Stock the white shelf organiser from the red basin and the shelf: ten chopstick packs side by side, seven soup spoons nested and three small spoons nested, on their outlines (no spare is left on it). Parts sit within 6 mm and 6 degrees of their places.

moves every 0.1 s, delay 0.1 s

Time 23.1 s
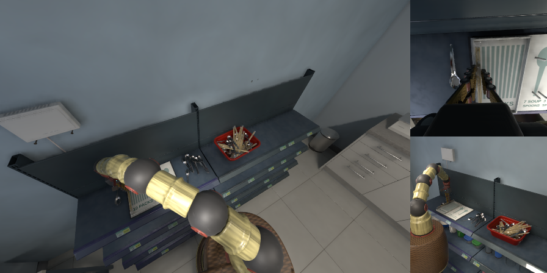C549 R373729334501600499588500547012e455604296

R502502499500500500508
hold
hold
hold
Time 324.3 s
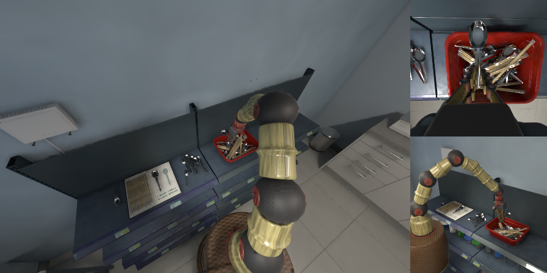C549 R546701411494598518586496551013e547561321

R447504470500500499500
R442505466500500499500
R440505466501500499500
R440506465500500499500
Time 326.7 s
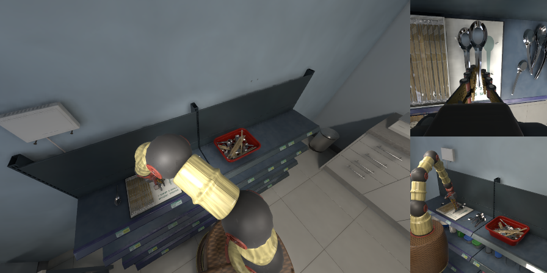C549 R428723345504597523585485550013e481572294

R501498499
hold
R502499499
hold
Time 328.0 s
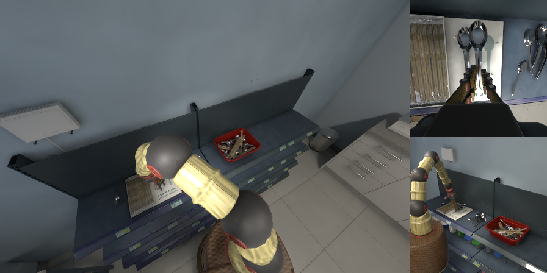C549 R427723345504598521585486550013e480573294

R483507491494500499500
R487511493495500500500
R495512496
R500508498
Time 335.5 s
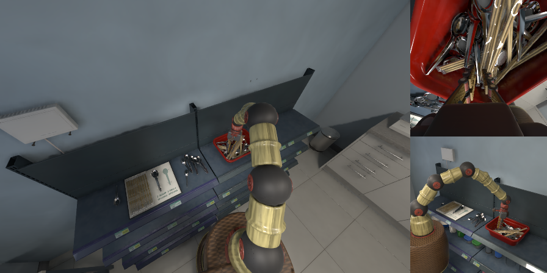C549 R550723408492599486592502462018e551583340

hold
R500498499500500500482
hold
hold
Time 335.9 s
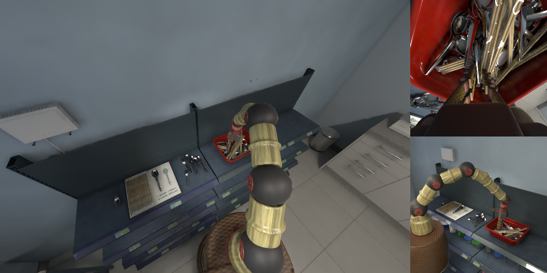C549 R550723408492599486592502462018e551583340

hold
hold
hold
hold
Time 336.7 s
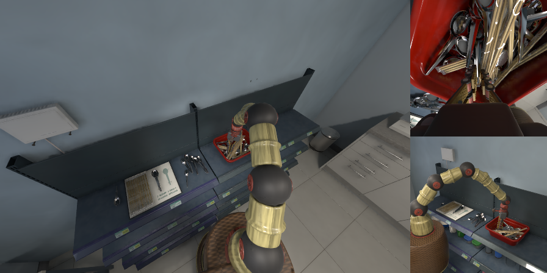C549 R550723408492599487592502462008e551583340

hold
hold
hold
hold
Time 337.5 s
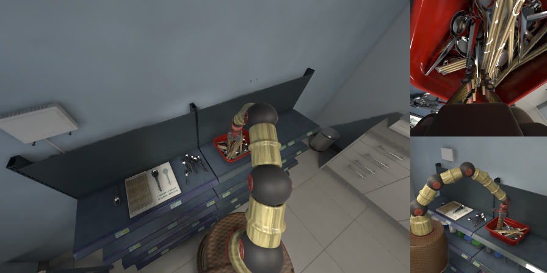C549 R550723408492599486592502462008e551583340

R501488501491500504500
R497484494492500504500
R492483485495500502500
R488482477
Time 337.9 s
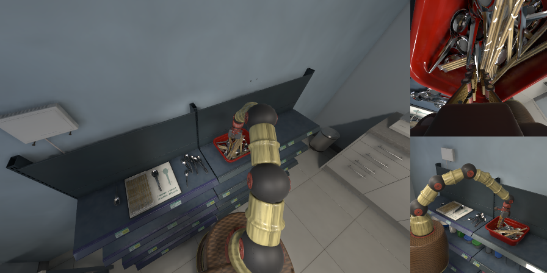C549 R549719406488596476592502462008e551583340

R486481474
R489478480
R493475488502500499500
R497478497510500495500
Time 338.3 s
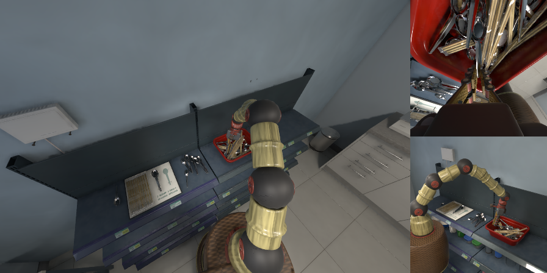C549 R545711399488597477592502462008e549574335

R498482501519500490500
R496484502525500487500
R492484502526497488500
R489487502517487493500
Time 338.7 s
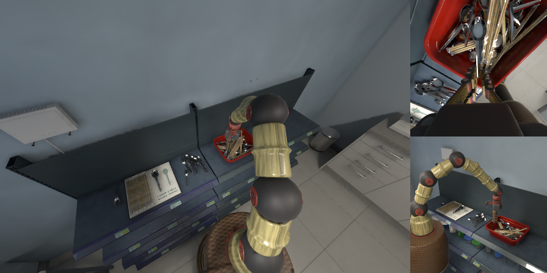C549 R544704399502600504592500462008e543560318

R489491503507476498500
R491495506501470500500
R491497505499469500500
R489496503499469500500
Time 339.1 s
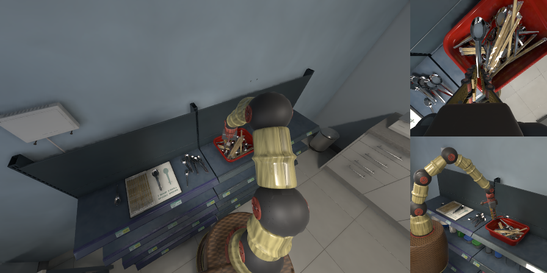C549 R539701402502599516600499495008e542559317

R487495501500469500500
R487495501501471500500
R488496502501474501500
R491497502500480501500
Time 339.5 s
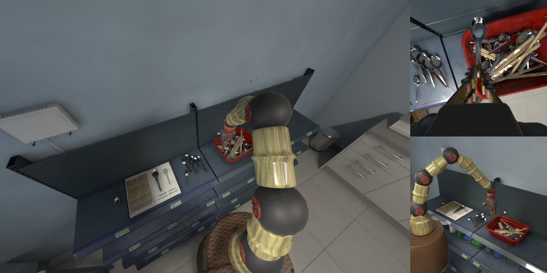C549 R534700403495599515593499538008e542559317

R495498502500487500500
R498499500500493500500
hold
hold
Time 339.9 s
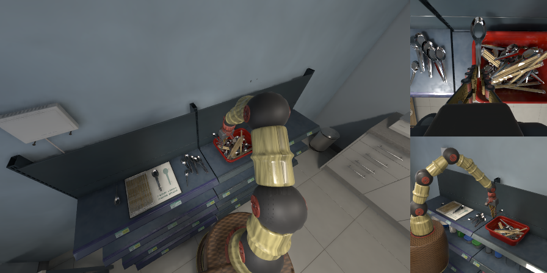C549 R531700404493599513585499553008e541559318

R501497499
R500498497
R498499490501501499500
R496501479
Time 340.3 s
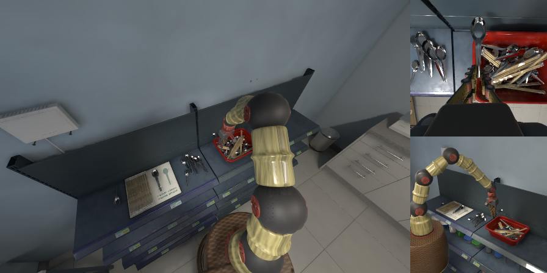C549 R531700403493599514585499553008e541559317

R493502464501500498500
R491505452501500497500
R489515445500501496500
R488527446500501496500
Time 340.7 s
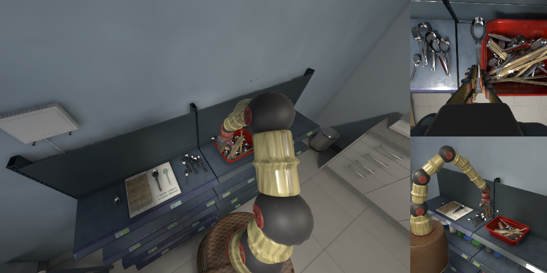C549 R528702388496599516585495552008e538554308

R491542459
R495550475
R498548487
R500539493
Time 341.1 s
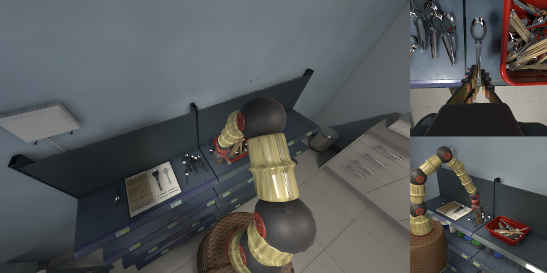C549 R525721374500599515585492551008e534562315

R501527495
R501519496
R501509497
hold
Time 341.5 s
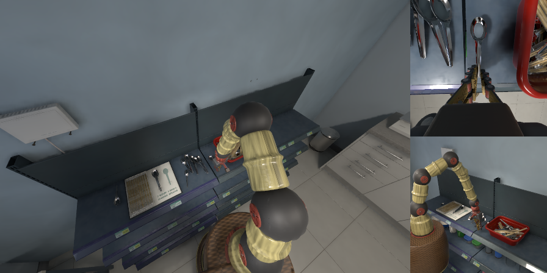C549 R525732371499599515585493551008e533568319

hold
R501499500
hold
hold
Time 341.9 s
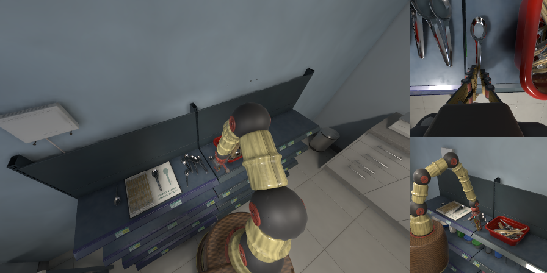C549 R525733372499599515585493551008e533568320

hold
R502498499
hold
hold
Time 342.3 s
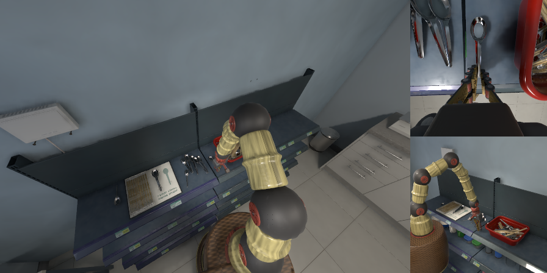C549 R525733372499599515585493551008e533568320

hold
R501500500
R501502499
R501503499
R501503499
R501503499
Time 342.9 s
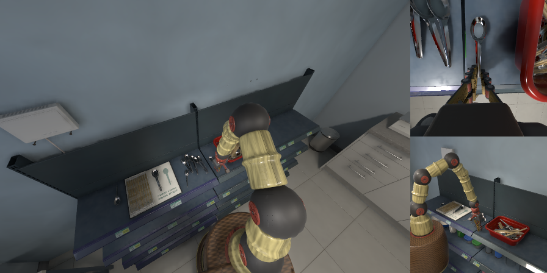C549 R525734372499599515585493551008e533569321

R501503498
R500503499
R500503499
R501498499
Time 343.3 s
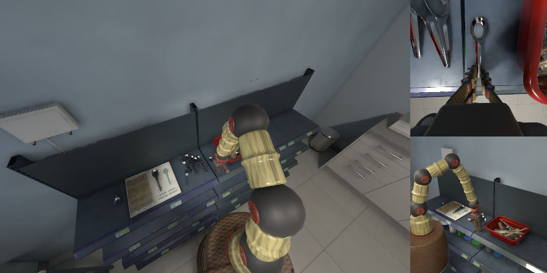C549 R525736372499599515585493552008e533571322

hold
hold
hold
hold
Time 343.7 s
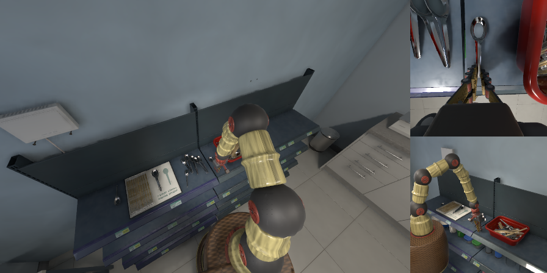C549 R525735372499599515585493551008e533570321

hold
R501498499500500500510
hold
hold
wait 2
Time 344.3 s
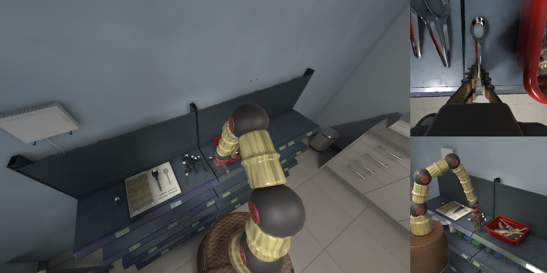C549 R525735372499599515585493551010e533570321

hold
hold
hold
R500489499
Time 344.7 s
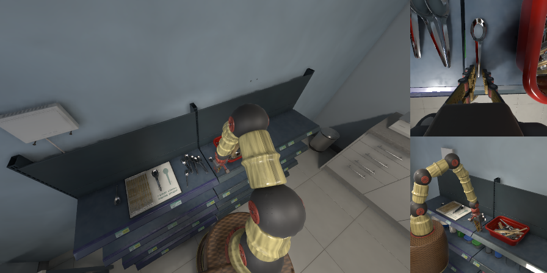C549 R525735372499599515585493551018e533570321

R500478499
R500466501
R500462502499500500540
R494467514495502500540
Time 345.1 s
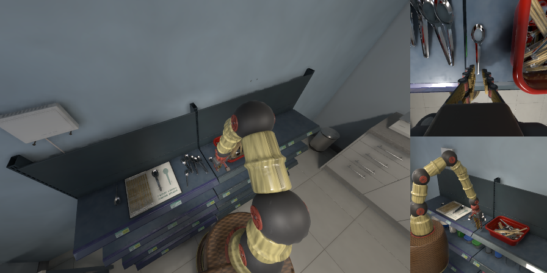C549 R525723372499599515585493551018e534562314

R489479524489504500540
R487497526488504500540
R490510520491503500537
R496516509496502500500
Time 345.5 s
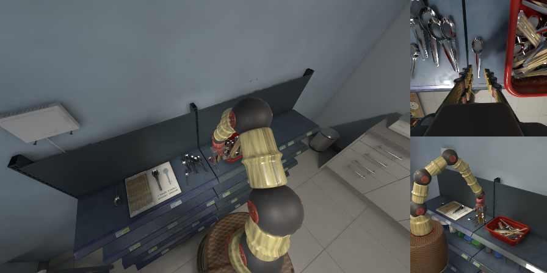C549 R520721381500600501588499548040e532566321

R500513502
R502507497
hold
R501498500
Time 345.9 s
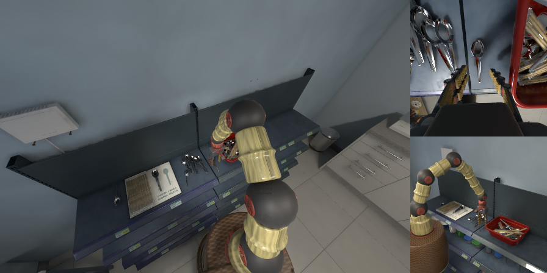C549 R520725382500600500588500547061e531568324

hold
hold
hold
R501506499500499498463
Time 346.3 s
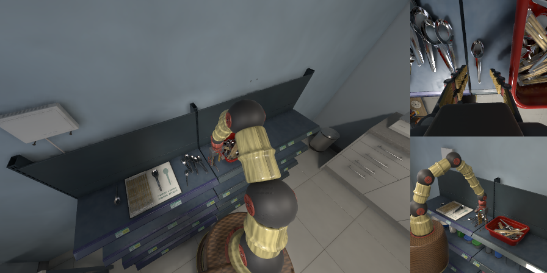C549 R519725382500600500588500547061e531569324

R500513499499499497500
R500518499499499498500
R501517500
R502513499
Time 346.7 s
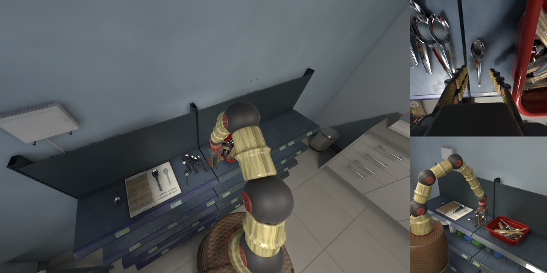C549 R519732382503600499588498548052e529574328

R502508498
R501503498
hold
R501499499
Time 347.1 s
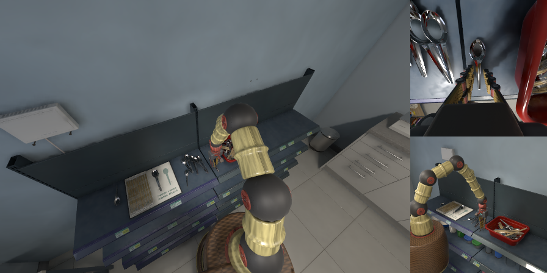C549 R519735382503600500588498548024e529575329

R501499499500500500484
hold
hold
hold
hold
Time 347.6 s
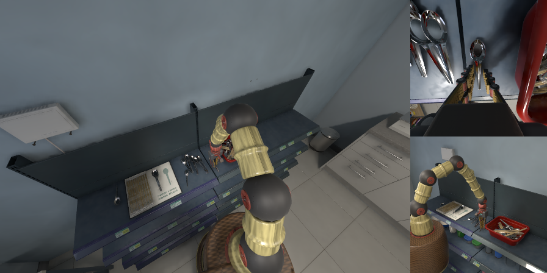C549 R519735382503600500588498548020e529575329

hold
hold
hold
hold
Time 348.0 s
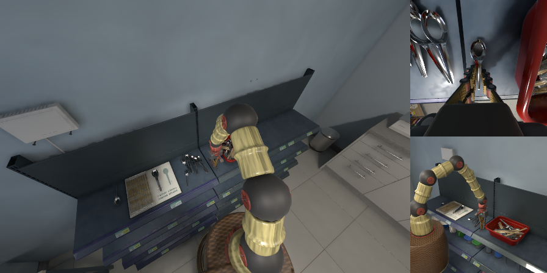C549 R519735382503600499588498548013e529575329

hold
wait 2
R501488499
R500477499
R494465497501500502500
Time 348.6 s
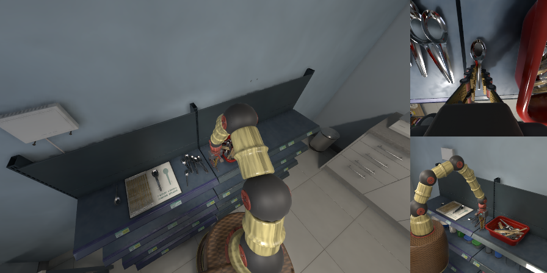C549 R519732382503600500588498548013e529572326

R485461493501500504500
R466467488
R448479484
R436490481499499500500
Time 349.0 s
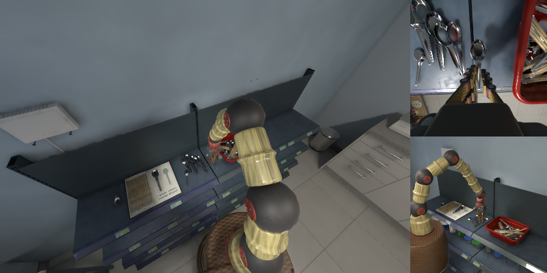C549 R509719379500600501588500548013e524564318

R433494481
R434495480
R436495479
R437494478
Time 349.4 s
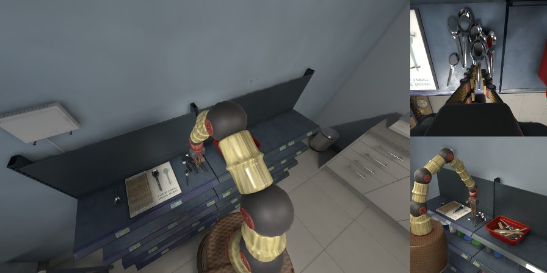C549 R482716371501600501587499549013e511564312

R436494479500499502500
R435495479
R436495481
R443496482
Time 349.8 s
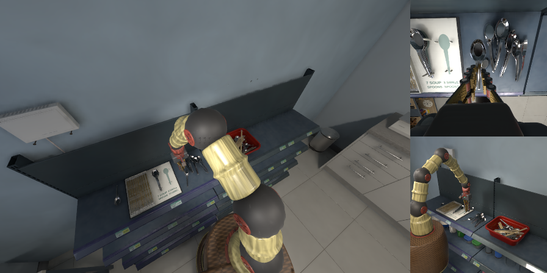C549 R455715362500600501587500549013e498567308

R452498485
R466504488500499501500
R478510492
R489514496
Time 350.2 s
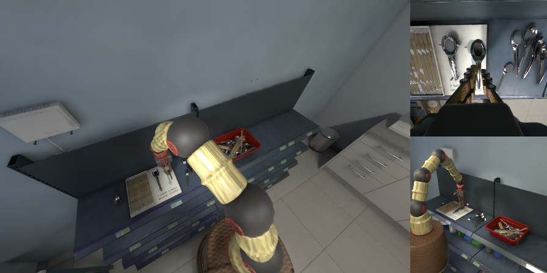C549 R437716357500600501587499550013e490571306

R496515498
R500509499
hold
hold
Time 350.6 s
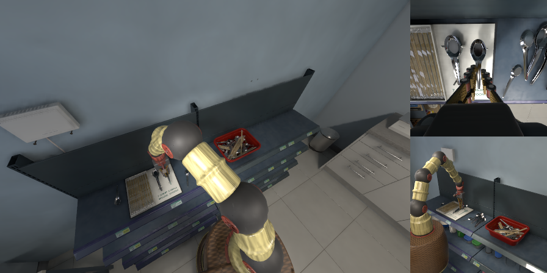C549 R435721356499600501586500550013e488574307

hold
hold
R501501500500500497500
R500503500501500494500
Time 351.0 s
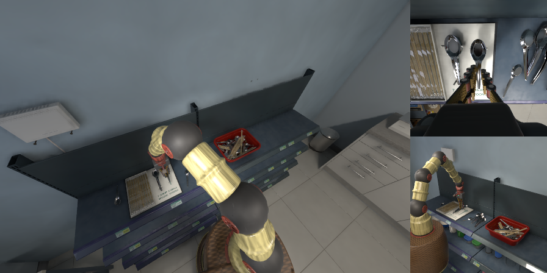C549 R435721356500600501586500550013e487574307

R500509500501500494500
R500514499501500496500
R501518499
R502518499501500500500
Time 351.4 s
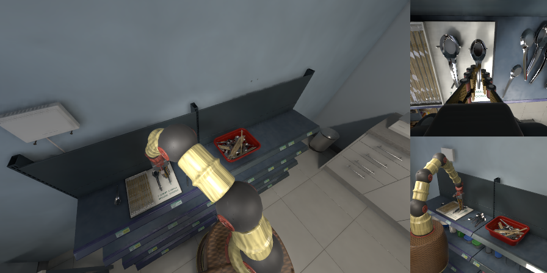C549 R434726356507600502586493550013e483579309

R502515500
R502510499501500500510
R501504499
hold
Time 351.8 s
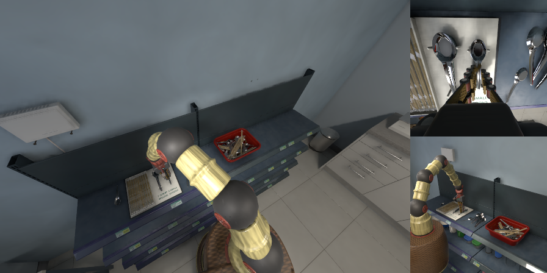C549 R434732356508600502586492550013e481583309

hold
hold
hold
hold
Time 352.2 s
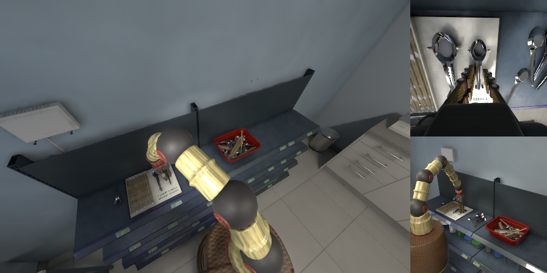C549 R434733356508600503586492550023e481583310

hold
hold
hold
R501497499
hold
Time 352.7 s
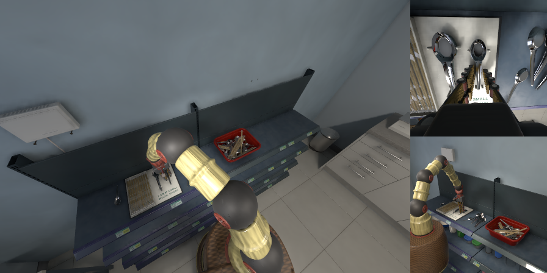C549 R434733356507600503586492550023e481583310

hold
R502498499
hold
R502497499
R501488499
R502478500500500500540
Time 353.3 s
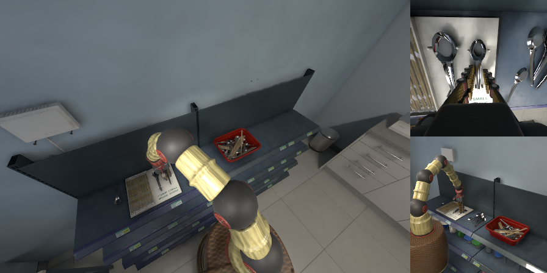C549 R435732356508600503586492550023e481582309

R506467502500500501540
R516464505499501501540
R532473513499501501540
R548488521499501502540
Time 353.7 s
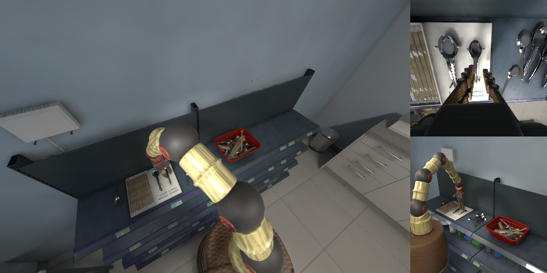C549 R439719359506600502587494550027e489572308

R559499526499501502540
R562502529499501502540
R561502528499501502540
R560502526500501502540
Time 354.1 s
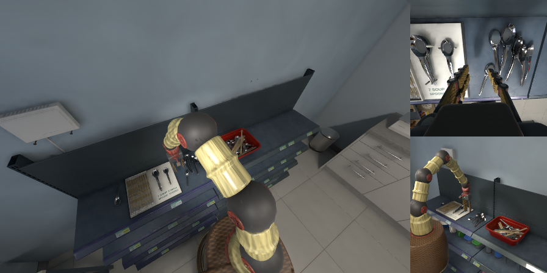C549 R462719370503600500587498548060e502570315

R553501523500501501540
R546501518500501501532
R533500514500501501500
R522500509
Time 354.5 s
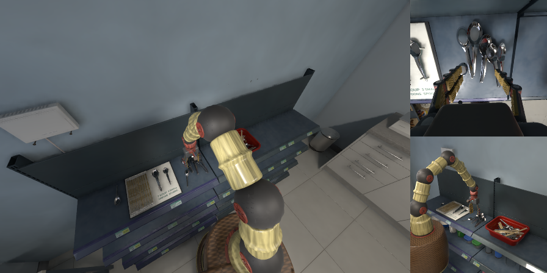C549 R482720379499600500588501547095e513569320

R511499505
hold
hold
hold
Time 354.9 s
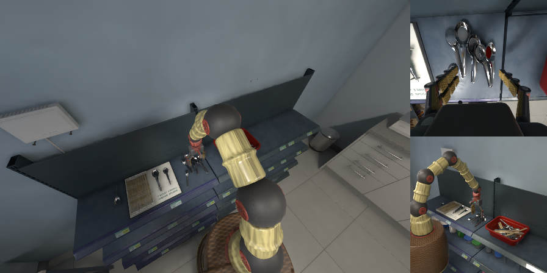C549 R486721381499600499588501547105e514570321

hold
R508500500498499505460
R516502502496498510460
R524504504493496514460
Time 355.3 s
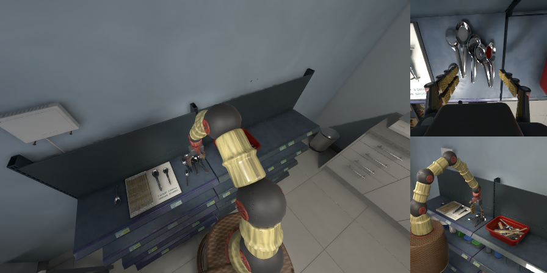C549 R488721381495600498588505548105e519570323

R528505505492495517500
R529506505492495519460
R527506504492496519460
R521503503494496515460
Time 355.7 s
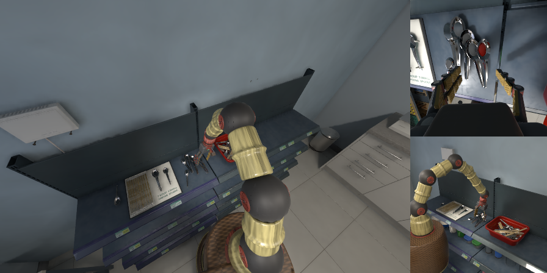C549 R498724384472595485580532551083e532576331

R515502501496497511460
R508500500498499506465
hold
hold
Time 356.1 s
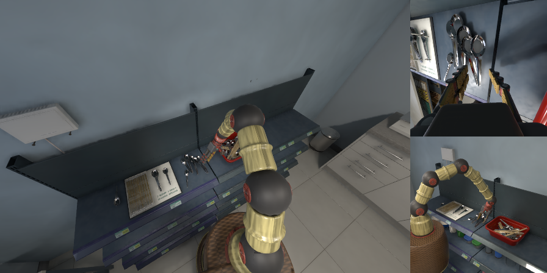C549 R503725384459589479573545551046e537580334

hold
hold
hold
hold
hold
